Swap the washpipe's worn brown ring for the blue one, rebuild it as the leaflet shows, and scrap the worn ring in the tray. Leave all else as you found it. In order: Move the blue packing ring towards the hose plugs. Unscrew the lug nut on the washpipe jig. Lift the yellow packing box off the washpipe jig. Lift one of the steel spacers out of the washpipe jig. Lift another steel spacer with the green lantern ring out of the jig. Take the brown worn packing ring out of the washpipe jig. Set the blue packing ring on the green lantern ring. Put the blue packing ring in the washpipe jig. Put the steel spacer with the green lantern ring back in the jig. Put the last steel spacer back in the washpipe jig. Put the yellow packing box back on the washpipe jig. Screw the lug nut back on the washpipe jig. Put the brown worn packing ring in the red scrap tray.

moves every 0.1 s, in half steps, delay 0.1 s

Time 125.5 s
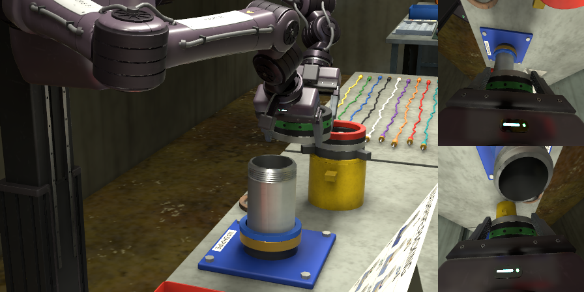C517 R535590549521581554407500537088e468531458 L543590571480581445594501467089e519514672

R447488442 L433488392
R458492460 L444490409
R470500480 L456496429
R485510499 L471506448e523504465
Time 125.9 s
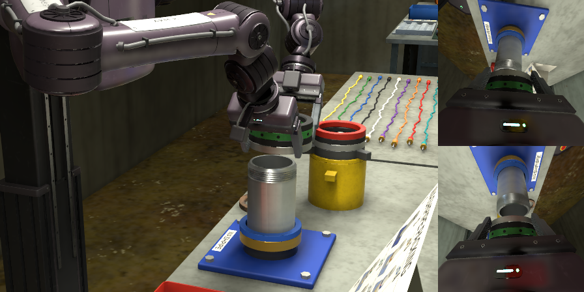C517 R524590531522581555407500537088e450530447 L532590553480581445594501467089e527514662

R494514515 L480512465
R500506525 L486506475
hold
hold
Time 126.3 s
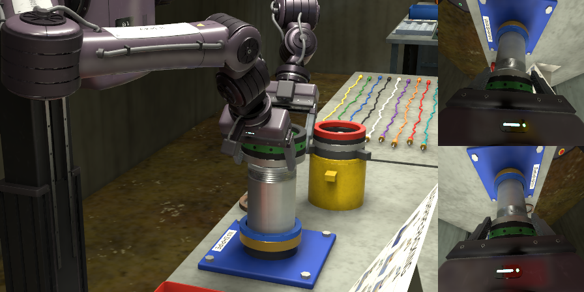C517 R521594527521581554407500537088e446531446 L529594549479581445594501467089e530515658

hold
hold
hold
hold
R503496529 L489492478
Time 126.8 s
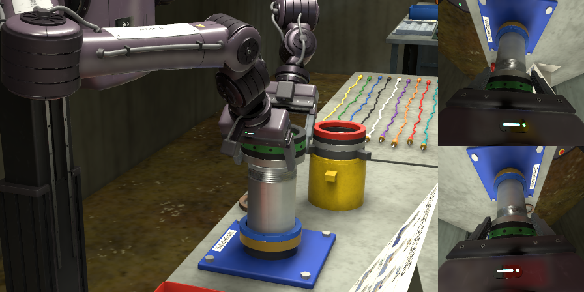C517 R521594527521581554407500537088e446531446 L529594549480581445594501467089e530515658

R502502530 L488498480
R503504529 L488502480
R503504529 L489504478
R504504527 L488506476
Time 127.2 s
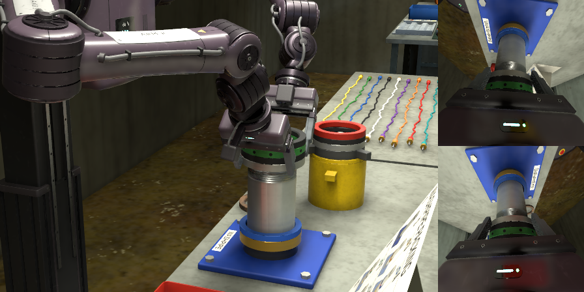C517 R521596527521581555407500537088e446532446 L529596549480581445594501467089e530516658

R502504526 L487504477
R503504529 L487504477
R504504527 L490506477
R505502530 L489502478
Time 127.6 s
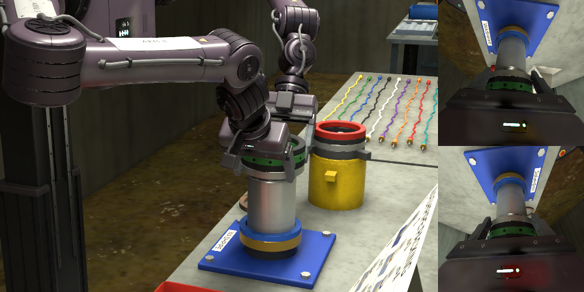C517 R521600527521581554407500537088e446533447 L529599549479581445594501467089e530517658

R504500531 L488500480
R500500530 L486500479
R499500527 L485502476
R501502523 L487502473
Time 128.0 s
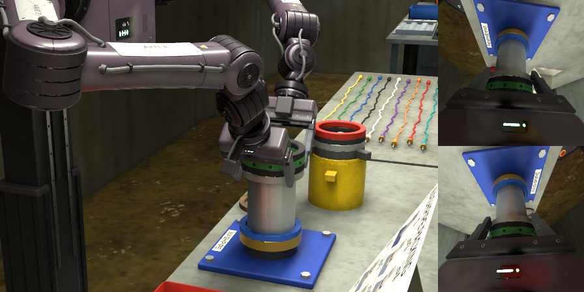C517 R521602528521581555407500537088e446534447 L529602549479581445594501467089e530519658

R504500522 L490500472
R508500524 L492500473
R508500527 L492500476
R507500529 L492500477
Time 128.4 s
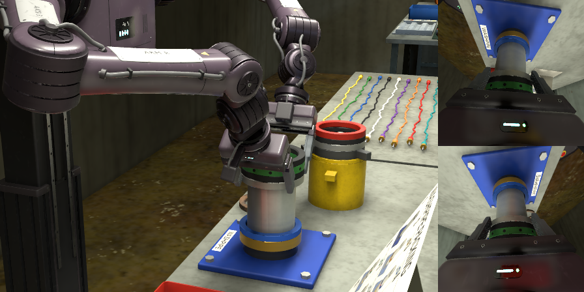C517 R521605527521581555407500537088e446535447 L529605549479581445594501467089e531520656

R504500531 L491500479
R500500530 L486500479
R499500527 L485500476
R500500525 L486500475
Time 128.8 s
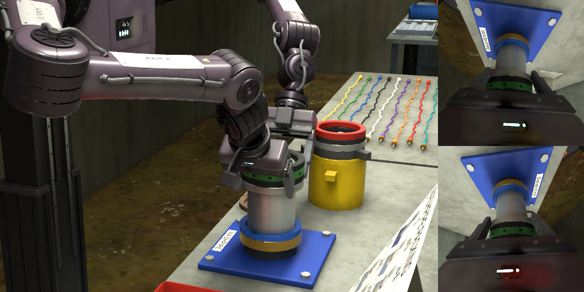C517 R521607527521581554407500537088e446536448 L529607549479581445594501466089e531521656

R504500522 L490498472
R508500524 L492498473
R508500527 L492498476
R507500529 L492500477
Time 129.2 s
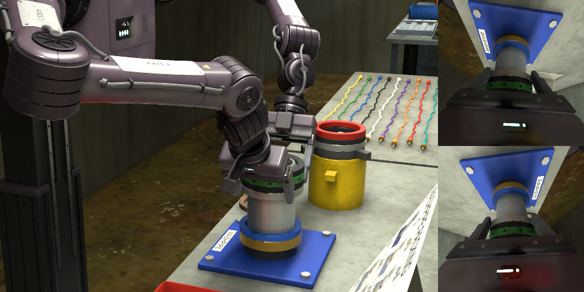C517 R521610527521581555407500537088e446537448 L529609549480581445594501467089e531522655

R504500531 L489500478
R500500530 L486502479
R499498527e509504505 L485500476
R502496526e512500504 L486496475
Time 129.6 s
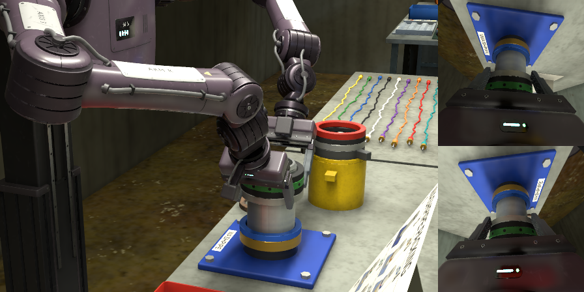C517 R521612527521581554407500537088e446538448 L529612549479581445594501466089e531523655

R504492527e513502505 L491494475
R506490528e512508507
hold
hold
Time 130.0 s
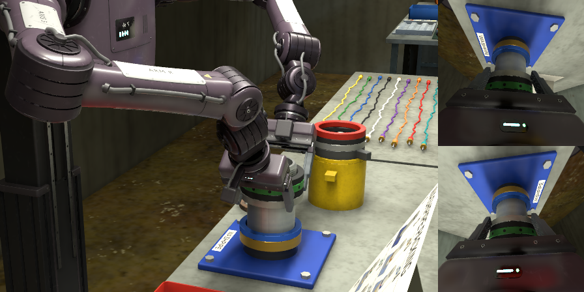C517 R521613527521581554407500537088e447538448 L529613549479581445594501466089e531524655

hold
R504504527 L488504476e507508483
R504522527 L488520476e509512480
R504532527 L488532476
R504534527 L490534477
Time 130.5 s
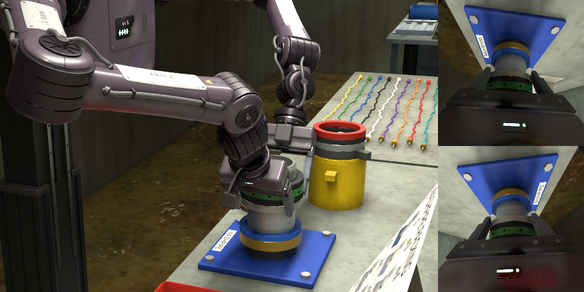C517 R521617527521581555407500537088e447539449 L529617549480581445594501467089e532525653

R504528527 L490530477
R504522527 L488524476
R504514527 L488514476
R504506527 L488506476
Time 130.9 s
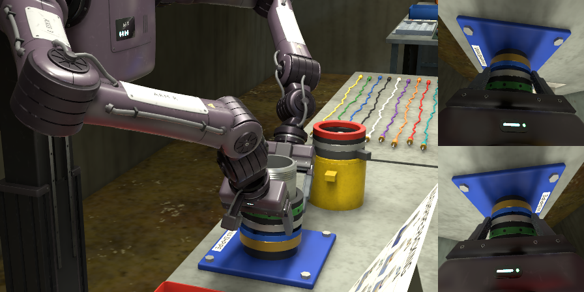C517 R521626527521581555407500537088e448543450 L529626549479581445594501466089e532529651

R504498527
R502498526 L489494478
R499498515 L493494487
R494498503 L496494498
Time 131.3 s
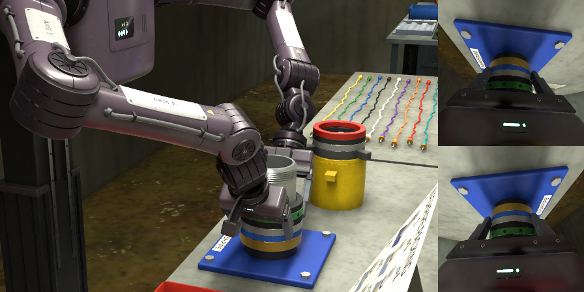C517 R521627527522580555407500536088e448544451 L529627549480581444594500466089e532530651

R490498493 L500496509
R489498487 L501496514
R490496488 L501498514
hold
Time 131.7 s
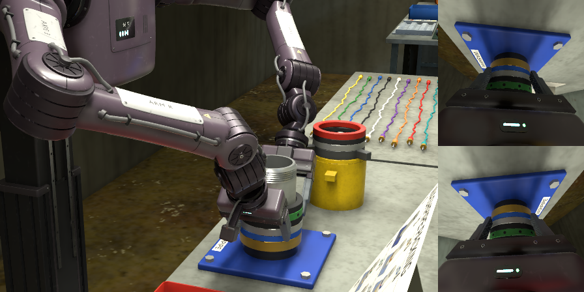C517 R520627526522579557406500535085e445544450 L530627551479579442594500465085e531530653

hold
hold
hold
hold
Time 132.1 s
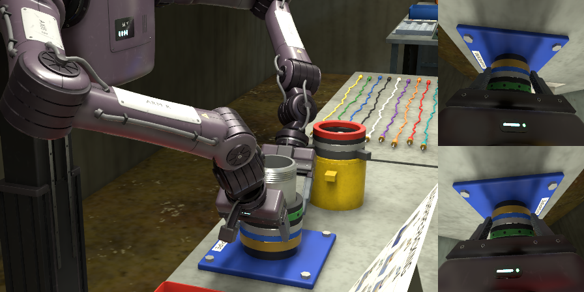C517 R520627525522579558406500535085e445543449 L530627552479579442594500465085e531530654

hold
R499498502 L499498502
hold
hold
L499500502
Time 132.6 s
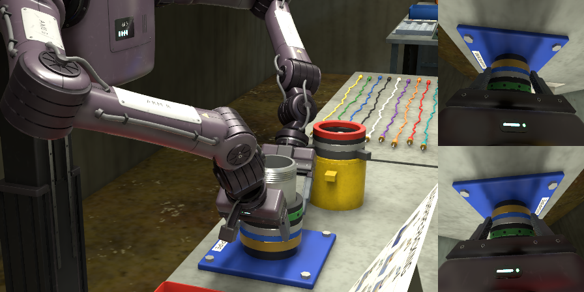C517 R520627525522579558406500535085e445543449 L530627552479579442594500465085e531530654

hold
R497488501 L497488501
R497468501 L497466501e501482503
R497440501 L497440501e499470511
R497416501 L497416501e493464521
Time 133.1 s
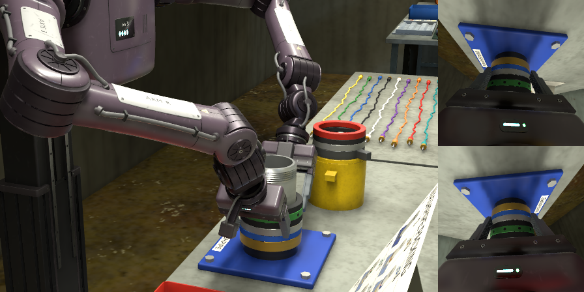C517 R520624525522579558406500535085e445542449 L530624552479579442594500465085e531528655

R497402501 L497400501e493456521
R497394501 L497394501
R500404504 L500404504
R505418512e513470498 L505418512
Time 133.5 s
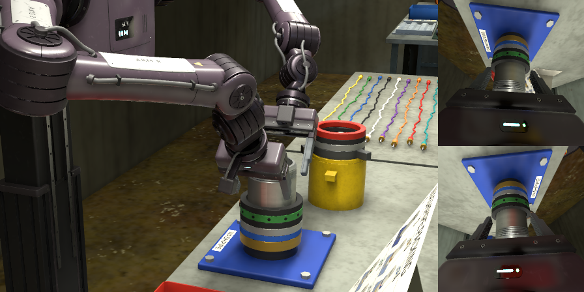C517 R520604525522579558406500535085e442535446 L530604552479579442594500465085e528519660

R514438525e531476505 L514440525
R525458543 L526458541
R536478560 L536476560
R547490574 L547490577
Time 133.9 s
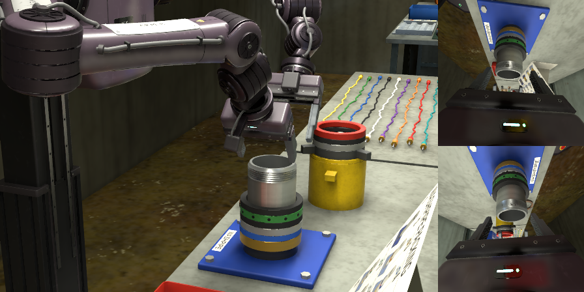C517 R523590530522579558406500535085e448530447 L534590557479579442594500465085e524514667

R553496584 L553498589
R554498590 L553500592
R553498589e584502563 L554500590
R552498586e578498566 L554500590
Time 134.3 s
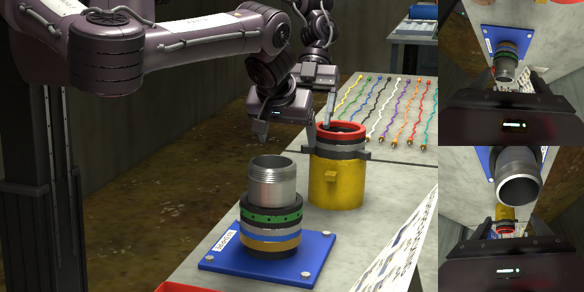C517 R535589548521579558406500535085e466532457 L545589576479579442594500465085e516515676

R553498584e573498572 L554500590e489494508
R553498584 L553498587e496492503
R553498584 L553498587e503494495
R553498584 L553500589e510494489
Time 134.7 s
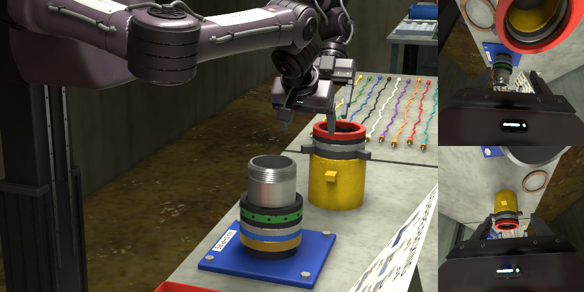C517 R547589568521579558406500535085e482532472 L558589596479578442594500465085e512514679

R552498582 L553498584e518490483
R549498578 L548498580
R541504564 L541504567
R528514546 L528516549
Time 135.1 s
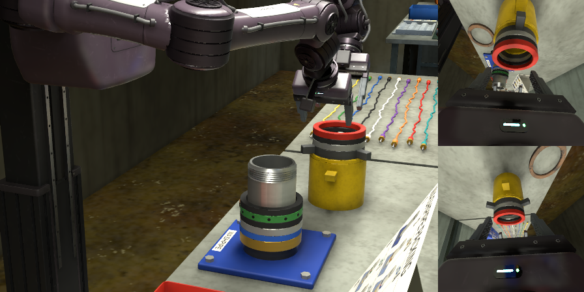C517 R559589586521579558406500535085e493530492 L570589615479578442594500465085e514513677

R516522526 L515524528
R505528512 L505528512
R499522502 L499522502
L498510499
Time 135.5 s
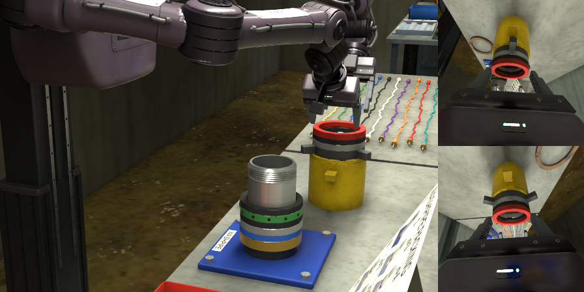C517 R564594594521579558406500535085e495531502 L575594623478578442594500465085e517513674

hold
L496498500
hold
hold
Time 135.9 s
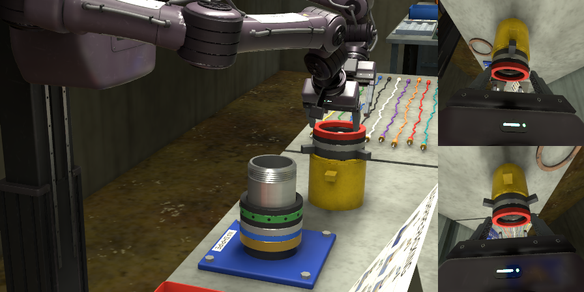C517 R564595594522579558406500535085e495532502 L576595623479579442594500465085e518513674

hold
R497498496 L496498495
hold
hold
hold
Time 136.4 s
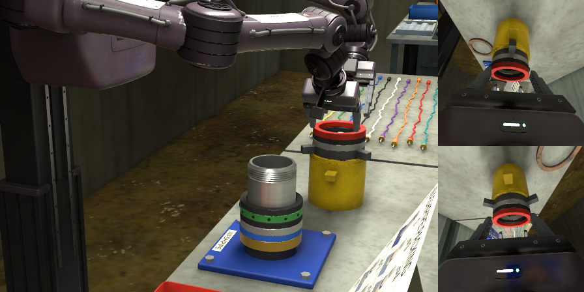C517 R564595594522579558406500535085e495532502 L575595623479579442594500465085e518513674

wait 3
R496518503 L494516494500502500500
R497540505 L493536492
R497556505 L495552493
R497558501 L496558495
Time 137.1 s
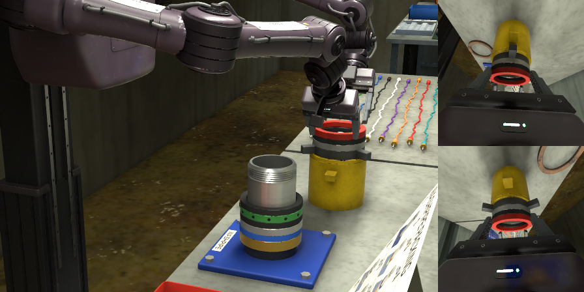C517 R565601595522579558406500535085e495534503 L575601622478579442593500464085e519515673

R498542504 L494542494
R500518509 L492518489
R500504513 L491502484
R501496516 L488498480
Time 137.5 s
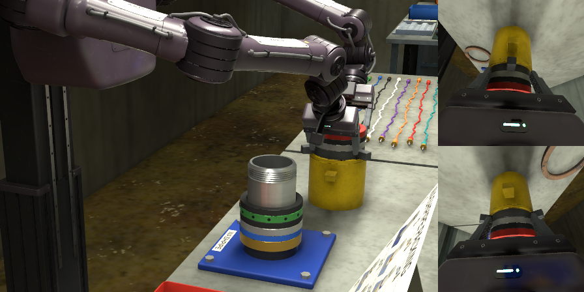C517 R565609596522579558406500535085e494539507 L574609620478579442593500464085e520518672

R502494517 L491496479
R503492524 L489496474
R503492524 L487496473
R503492524
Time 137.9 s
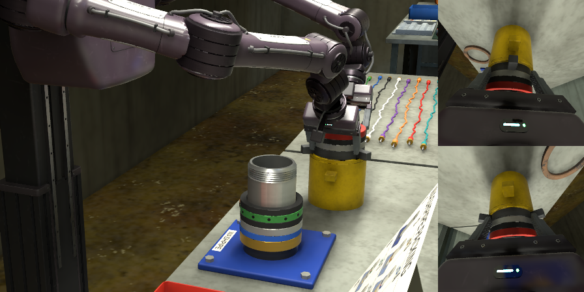C517 R566609597521580556406500535087e495538510 L574609619479580444594500466088e519518672

hold
L489496474
R503490524 L489494474
R503480524 L489484474
R503468524 L489472474
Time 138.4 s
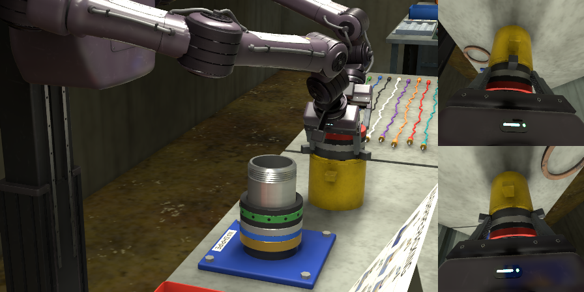C517 R566609597520581555406500535087e495537511 L574609619480580444594500466088e519518673

R500446525 L486452475
R497432523e506472501 L483440473
R492430516 L478440465e498484499
R486440504 L472450454e500486500
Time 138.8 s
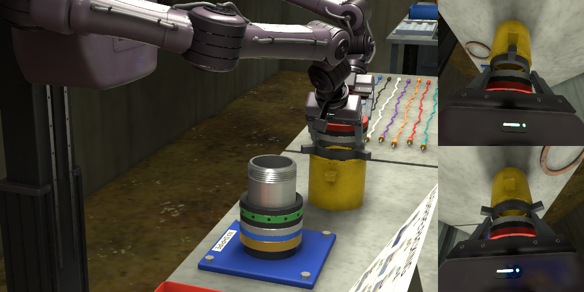C517 R566602597520581555406500535088e496533509 L574602619480580444594500466088e517516675

R478456486 L463464437e497494501
R467470469 L452478420
R455476453 L440484403
R448476443 L434482393
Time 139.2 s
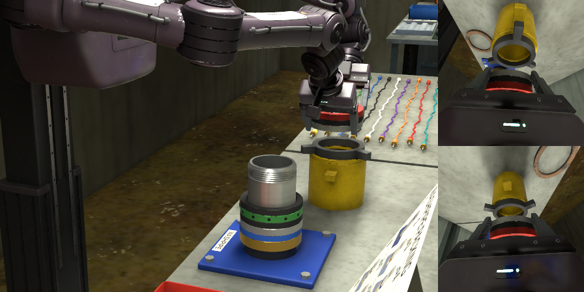C517 R561596589521581554406500535088e494531497 L569595611480581444594500466088e514514677

R444478439 L429482390
R444476439 L429482390
R446476440 L431484391
R448478441e449498430 L431484391e528496476
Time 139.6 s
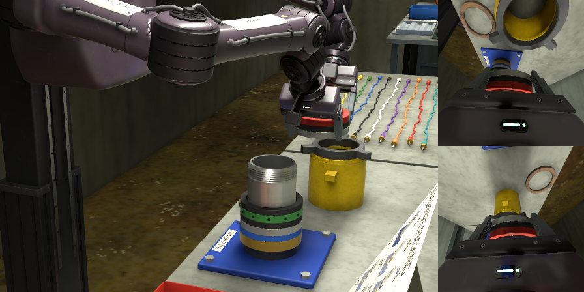C517 R549594570521581554407500536088e484533476 L557593592480581445594501467088e514516678

R447478438 L432482389e532492469
R447478438 L430480388
R447478438 L429482390
R447480438 L429482390
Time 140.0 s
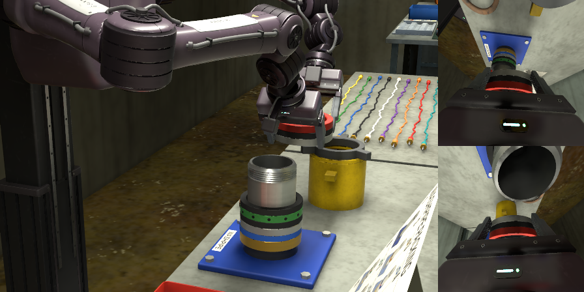C517 R537592551521581554407500536088e470532460 L545591573480581445594501467089e518515673

R451480443 L433482395
R455482449 L437484401
R464488465 L446492417e535502446
R477496483 L459498436e528504456
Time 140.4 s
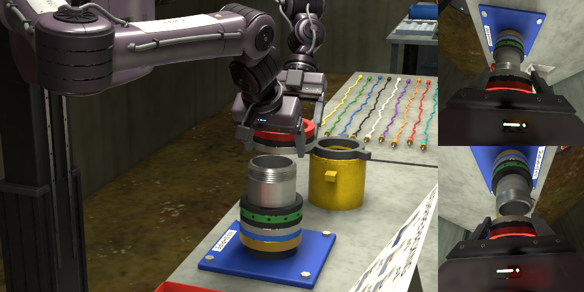C517 R525590533521581555407500536088e453530449 L533590555479581445594501466089e526515664

R490506502 L471506456e520508470
R496512516 L480512469
R501506523 L484506475
L486496479
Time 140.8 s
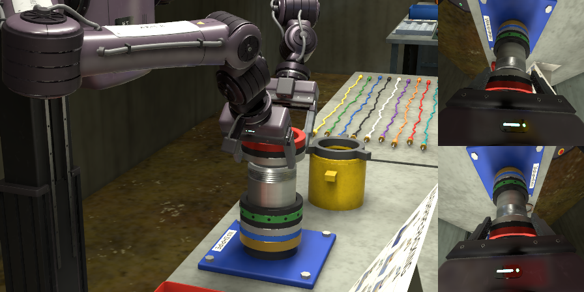C517 R521593527521581555407500537088e446530446 L529593549479581445594501466089e529516659

hold
hold
hold
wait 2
R506492528 L488496480
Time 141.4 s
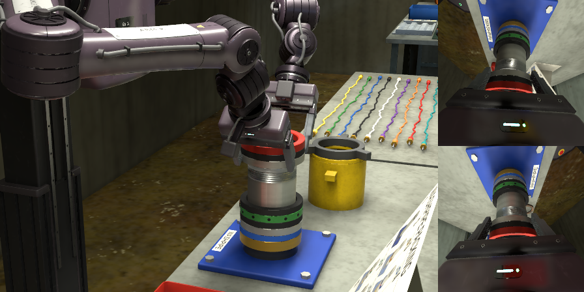C517 R521594527521581555407500537088e446531446 L529594549479581445594501466089e529516659

R506498528 L487502482
R506502528 L487506482
R506504528 L488506480
R504504527 L486506479
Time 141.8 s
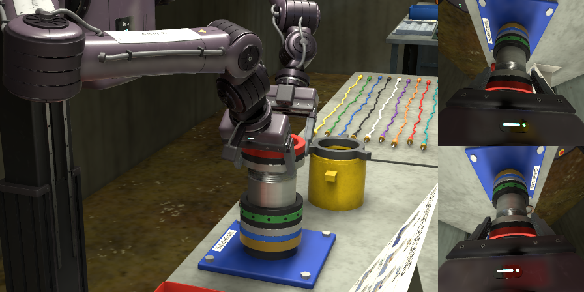C517 R521596527521581555407500536088e446531446 L529596549479581445594501466089e529517659

R505504525 L486504479
R505502525 L486504479
R505502525 L486504479
R506502528 L488504480
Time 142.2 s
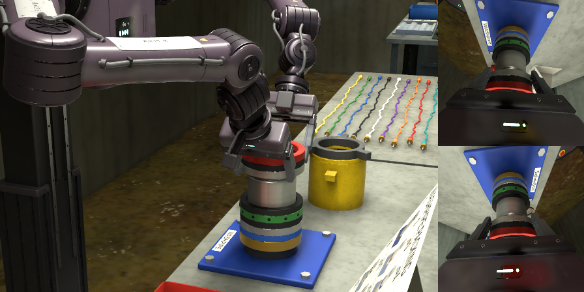C517 R521599527521581555407500536088e446533447 L529599549479581445594501466089e530519658

R505500530 L487502482
R501498528 L485500481
R500500525 L483500477
R502502522 L484502474
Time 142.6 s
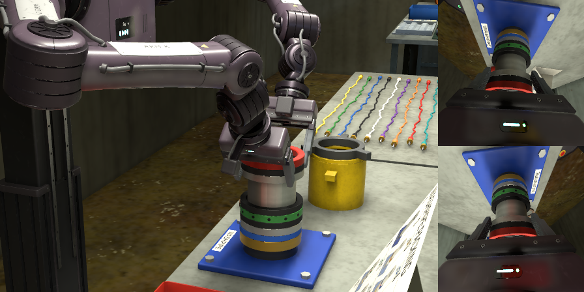C517 R521602528521581555407500537088e446534447 L529602550479581445594501466089e530520658

R505500521 L487502473
R508500524 L490500477
R509500525 L491500479
R507500529 L490500481
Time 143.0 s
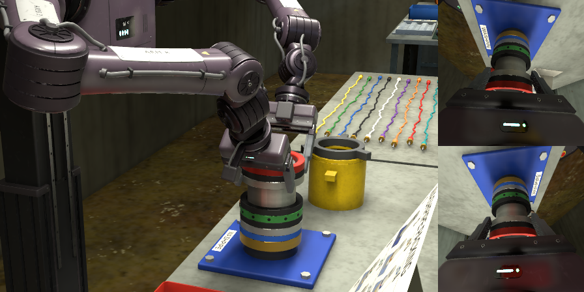C517 R521605527521581555407499536088e446535447 L529604549479581445594501466089e530521657

R505500530 L487502482
R504508527 L487510482
R504518527e512510507 L486520479
R505522525 L487524477e509514478
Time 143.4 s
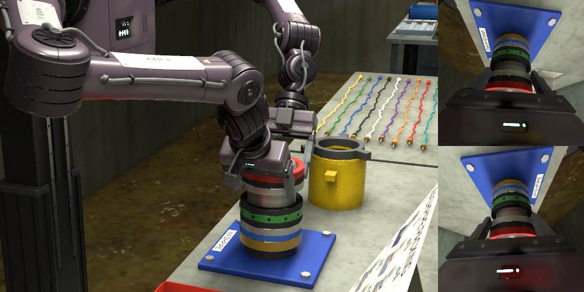C517 R521608528521581555407500537088e446536448 L529608550479581445594501466089e530522657

R506518523 L487520477e510514476
R503512524 L485514476e508514481
R505508525 L486508479e507514483
L488498480e507506488
